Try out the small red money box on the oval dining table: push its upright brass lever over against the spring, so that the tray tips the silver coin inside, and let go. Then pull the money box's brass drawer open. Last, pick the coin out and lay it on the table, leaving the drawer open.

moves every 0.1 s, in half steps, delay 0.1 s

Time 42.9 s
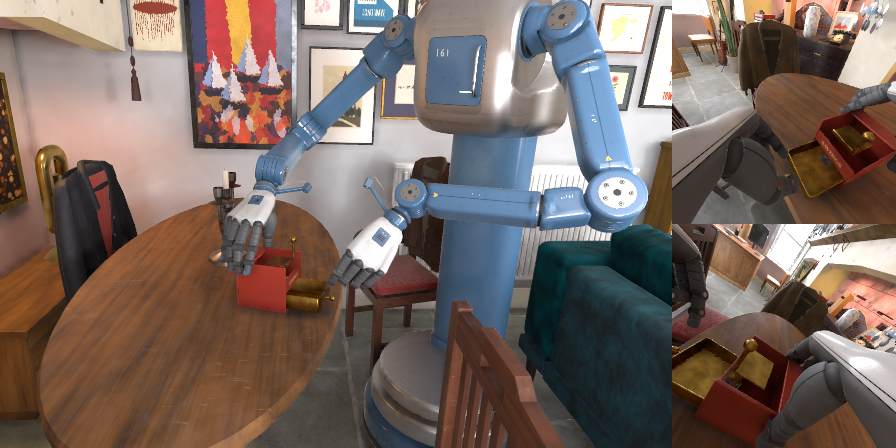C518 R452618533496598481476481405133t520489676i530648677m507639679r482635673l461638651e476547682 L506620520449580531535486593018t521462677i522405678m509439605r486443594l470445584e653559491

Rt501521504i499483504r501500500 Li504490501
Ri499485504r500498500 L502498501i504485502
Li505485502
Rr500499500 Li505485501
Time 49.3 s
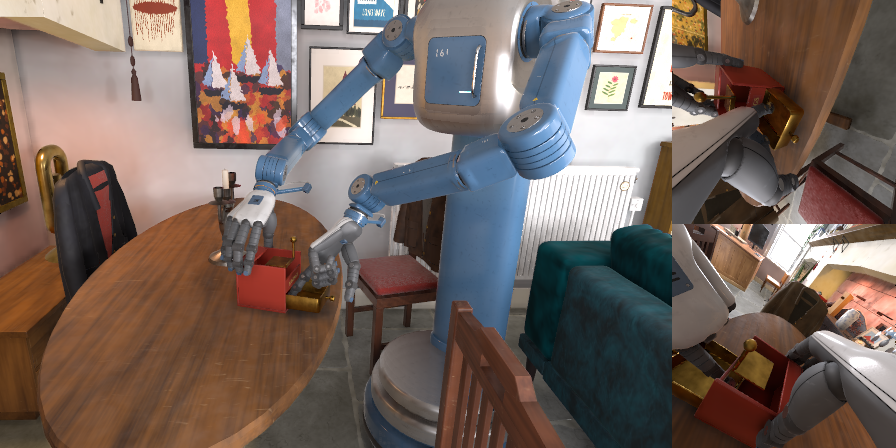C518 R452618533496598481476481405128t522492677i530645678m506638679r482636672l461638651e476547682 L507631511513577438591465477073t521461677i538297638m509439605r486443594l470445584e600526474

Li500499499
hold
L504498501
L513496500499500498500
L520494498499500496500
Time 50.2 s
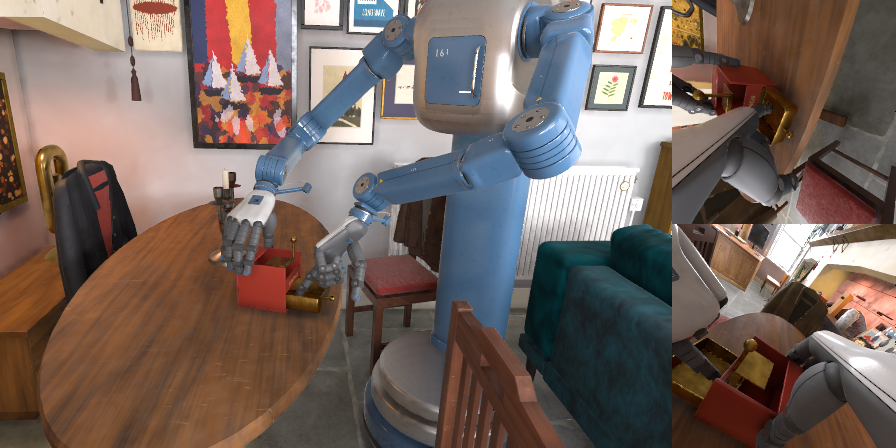C518 R452618533496598481476481405128t522492677i530645678m506638679r482636672l461638651e476547682 L512630511515576437590463477073t521461677i538296637m509439605r486443594l470445584e602525472

L532494497498498492500
L527494498
L522496498e501492496
L518498499499500498500
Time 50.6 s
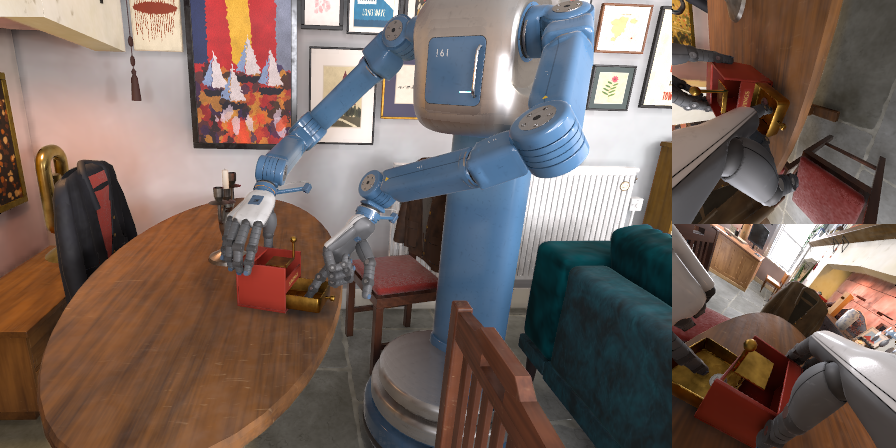C518 R452618533496598481476481405128t522492677i530645678m506638679r482636672l461638651e476547682 L518629510519575436588458478073t521461677i538297638m509439605r486443594l470445584e604524470

hold
hold
hold
L494492502
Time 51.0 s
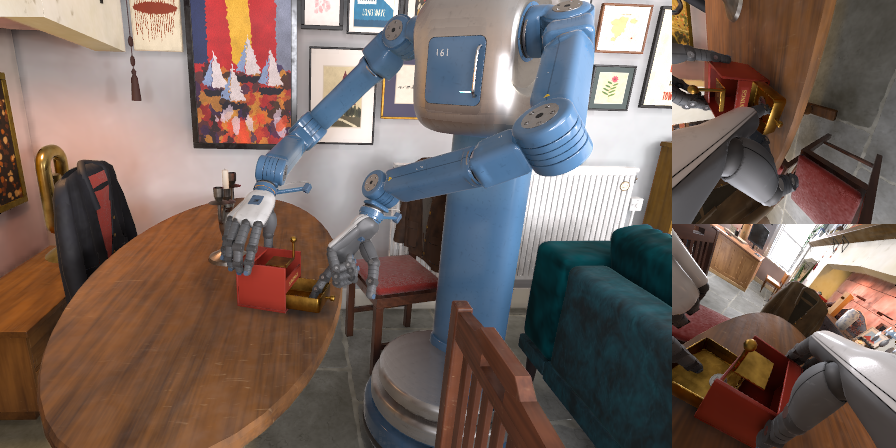C518 R452618533496598481476481405128t522492677i530645678m506638679r482636672l461638651e476547682 L521629510519574436588458477073t521461677i538297638m509439605r486443594l470445584e605523470

L485486505
L469486509
L462492511
L464498511
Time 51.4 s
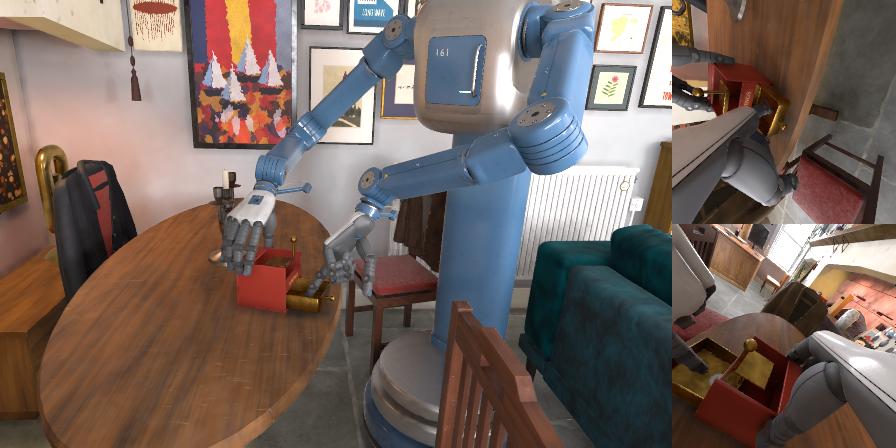C518 R452618533496598481476481405128t522492677i530645678m506638679r482636672l461638651e476547682 L517627511520574436588458478073t521461677i538297638m509439605r486443594l470445584e602523471

L471504508
L485508505
L494508502
L502506499
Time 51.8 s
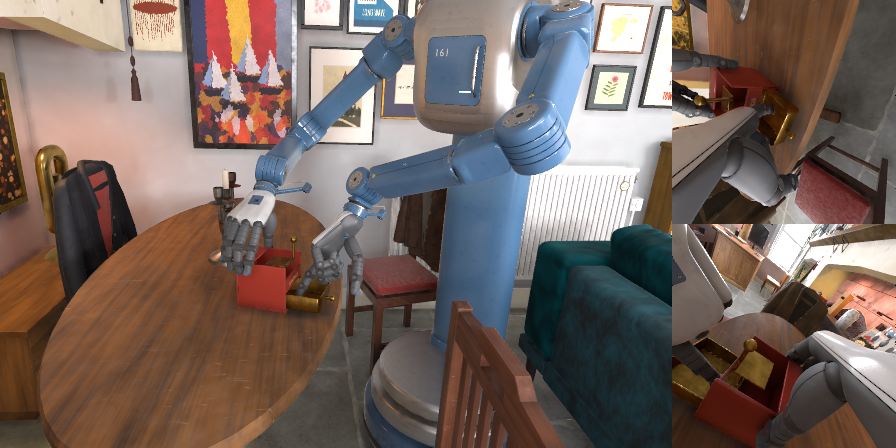C518 R452618533496598481476481405128t522492677i530645678m506638679r482636672l461638651e476547682 L511628513520574436588457478073t521461677i538297638m509439605r486443594l470445584e597524474

Rt499519503i499486503m500487500r500501500 Li501500500
Li502500500
Li503500500
Rr500499500 Li504500500
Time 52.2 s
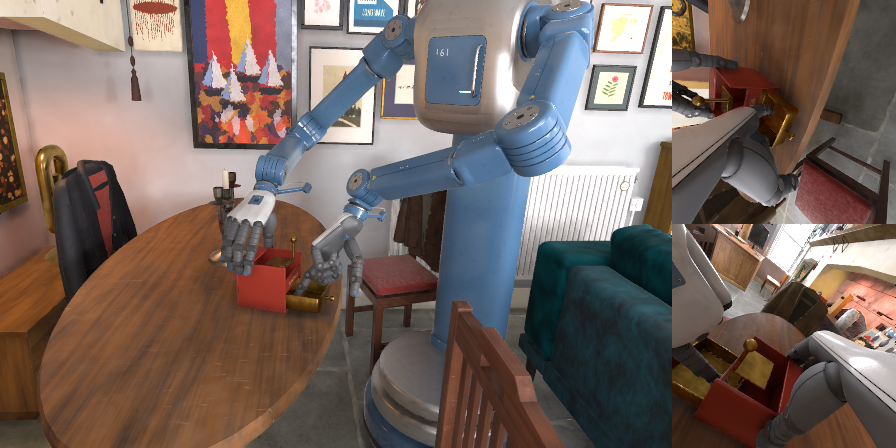C518 R452618533496598481476481405127t521492677i529644678m506637679r482637672l461638651e476547682 L510629512519575436588458478073t521461677i537296637m509439605r486443594l470445584e598524474

L510500497i505500500
L517500495i505501501
L526500495i503502502
Ri500488503r500501500 L529500493i501503504e510494491
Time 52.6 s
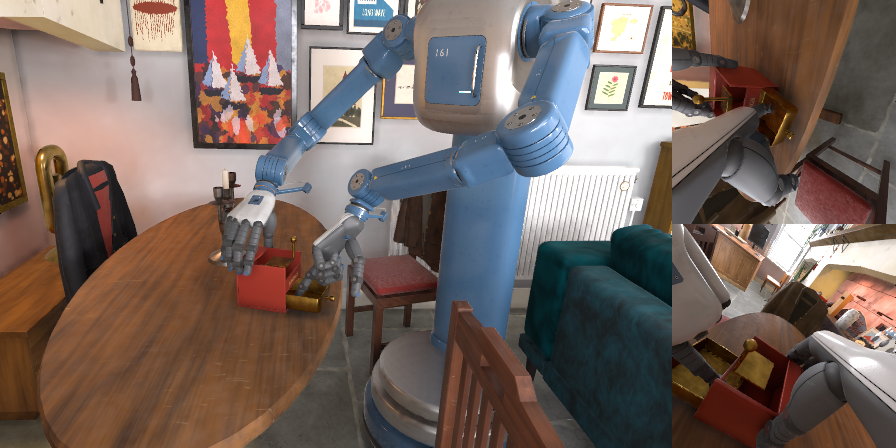C518 R452618533496598481476481405127t521492677i529644678m506637679r482636672l461638651e476547682 L511629512519575436588459478074t521461677i540295636m509439605r486443594l470445584e599524473

L529500493i498504505
L527500492i496505505
L522500496i495502501
Rr500499500 L517500495i497500499
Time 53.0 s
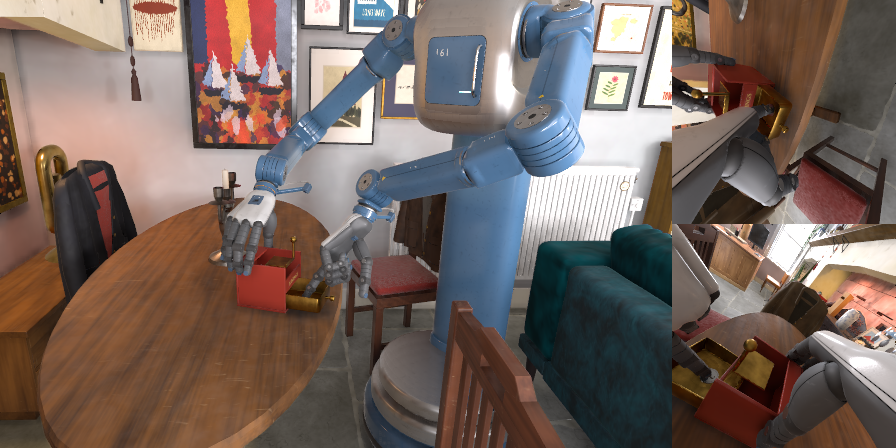C518 R452618533496598481476481405128t521492677i529645678m506637679r482637672l461638651e476547682 L516629511519575436588459477072t521461677i537298640m509439605r486443594l470445584e603524471

Li500496496
Li504496495
Li506497497
Li505499499
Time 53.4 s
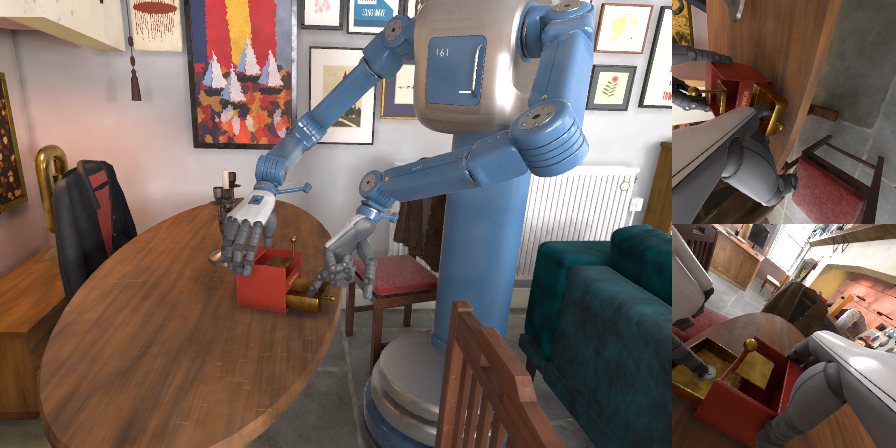C518 R452618533496598481476481405128t521492677i529645678m506637679r482636672l461638651e476547682 L518629510519574436588458477073t521461677i536296636m509439605r486443594l470445584e604524470

Rr500501500 Li505502503
Li503504506
L504498501i501506508
Rr500499500 L504496501i499507508
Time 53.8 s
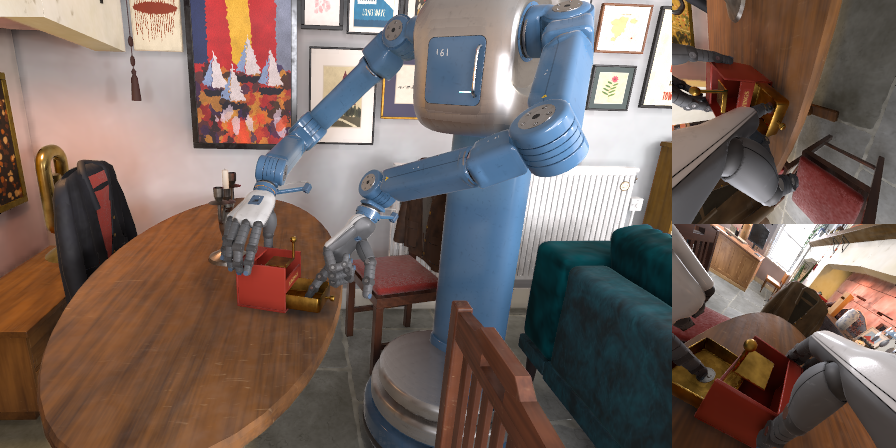C518 R452618533496598481476481405128t521492677i529645678m506637679r482637672l461638651e476547682 L518629510519575436588458478074t521461677i540295636m509439605r486443594l470445584e604523470

L504492499i498500499
L502482499i497496495
L500468500i497496494
Rr500501500 L502450499i499499498e492474488
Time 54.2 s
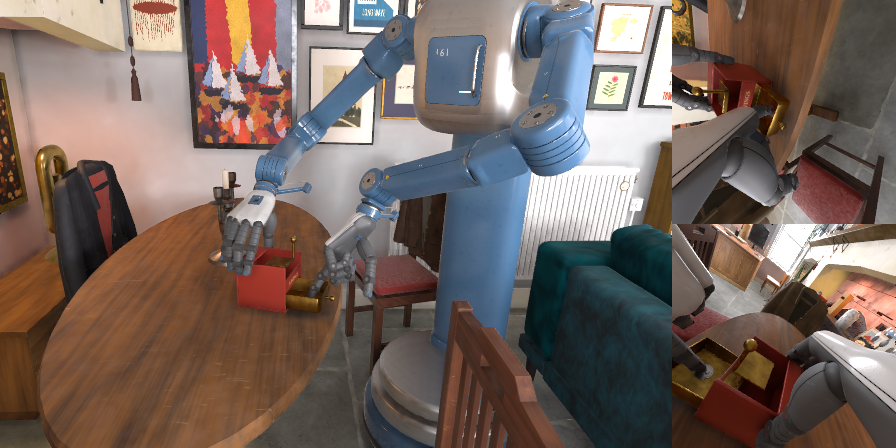C518 R452618533496598481476481405128t521492677i529644678m506637679r482636672l461638651e476547682 L518627510519575436588458477073t521461677i538297638m509439605r486443594l470445584e604523470

L508440498i501501500e497466482
L524438495i502500501
L539444491
Rr500499500 L541458490
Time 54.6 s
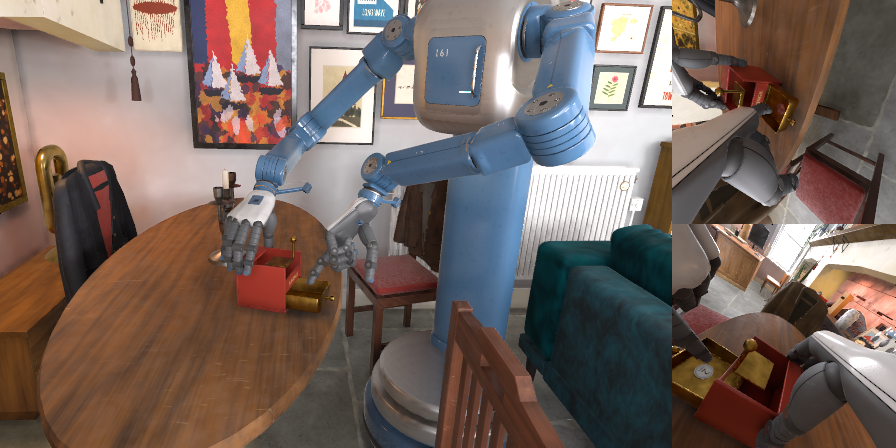C518 R452618533496598481476481405128t521492677i529645678m506637679r482637672l461638651e476547682 L520616510519574436588458477073t521461677i538296636m509439605r486443594l470445584e605517466

L529472493
L516488497
hold
L502498499
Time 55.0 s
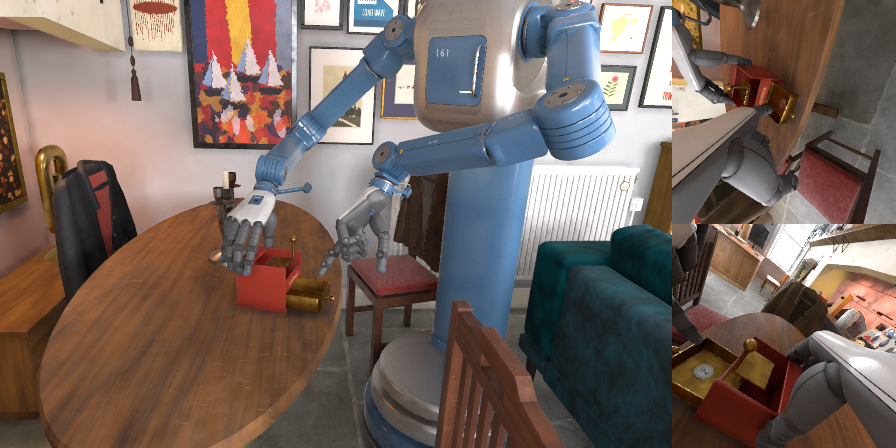C518 R452618533496598481476481405128t521492677i529645678m506637679r482637672l461638651e476547682 L526610509519575436588458477073t521461677i538296638m509439605r486443594l470445584e610514463

hold
hold
hold
L499498504501496504500i486545533
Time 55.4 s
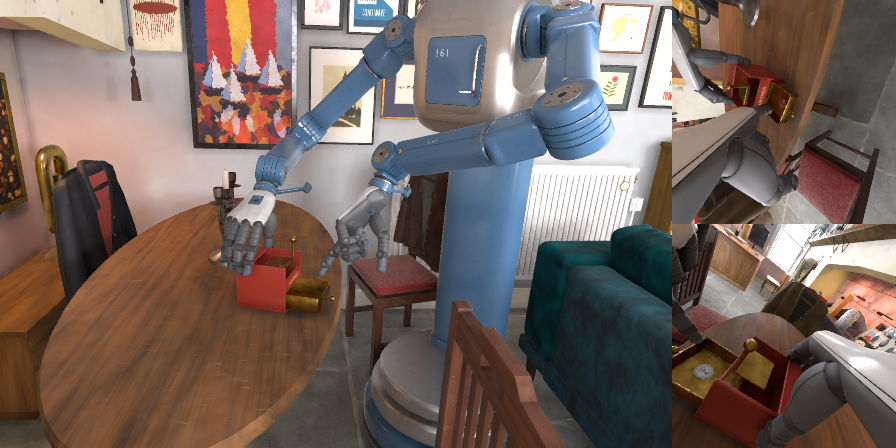C518 R452618533496598481476481405128t521492677i529645678m506637679r482636672l461638651e476547682 L526610509520574436588458478073t521461677i538296638m509439605r486443594l470445584e610514463

L492498509504492505500i483572540
L482498518509486510500i487567532
L474498524512480513500i496539510
L469498530514476519500i499518502e492526517
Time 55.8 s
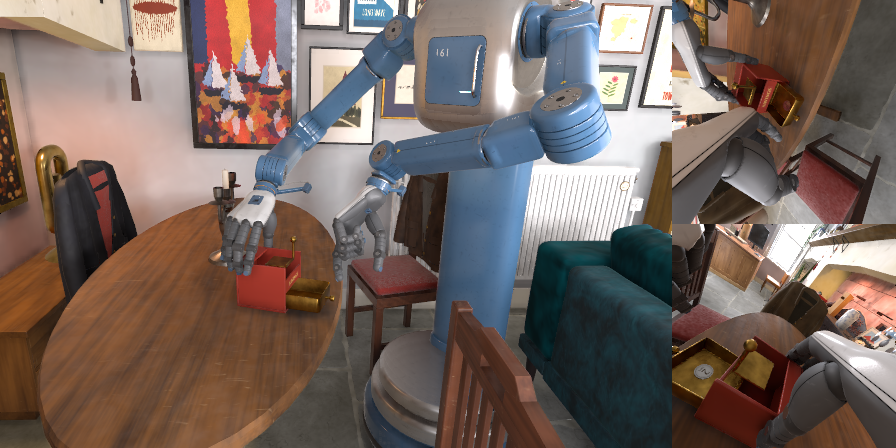C518 R452618533496598481476481405128t521492677i529645678m506637679r482636672l461638651e476547682 L523610511521578441591463483038t521461677i522366677m509439605r486443594l470445584e609516464

L465498531514472521500i500512500
L464498534516472520500t500501500i500511500
L464498534516472520500i500511500
L465498531516472520500i500511500
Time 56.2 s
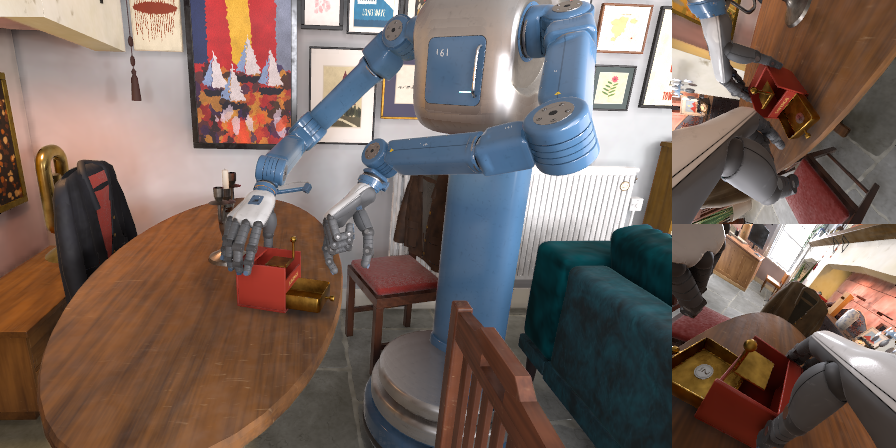C518 R452618533496598481476481405128t521492677i529645678m506637679r482636672l461638651e476547682 L515610518521586454597476498030t521462677i521383678m509439605r486443594l470445584e608522468

L466498527516472520500i500511500
L469500522516470520500i500511500e500530521
L469504515516470520500t500499500i500511500
L468506505516470518500t500501500i500503500
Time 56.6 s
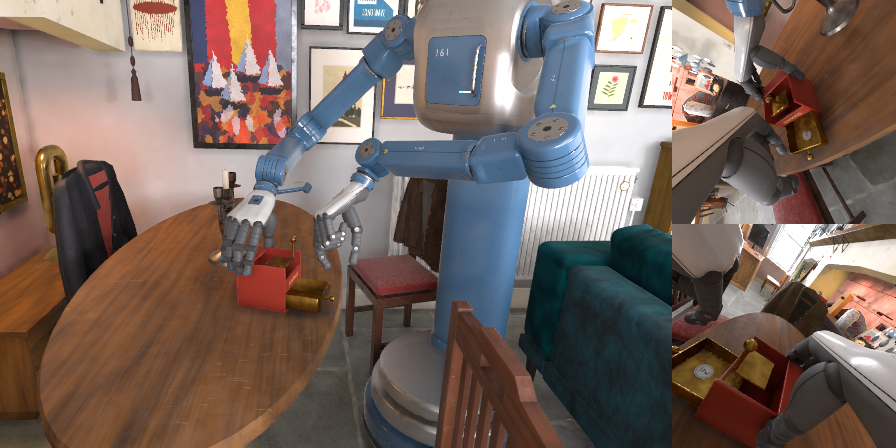C518 R452618533496598481476481405128t521492677i529645678m506637679r482636672l461638651e476547682 L508611524517593469598488517024t521462677i522397678m509439605r486443594l470445584e608529472

L471510500518470518500t501491498i501507498m500500498r500500499l500500499
L472508496518470518500t500501500i500502500m500499500r499500500l500500501
L474510495517470516500t500501500i499503500
L474508495517470516500i499501501r500500501l500500501e506526519
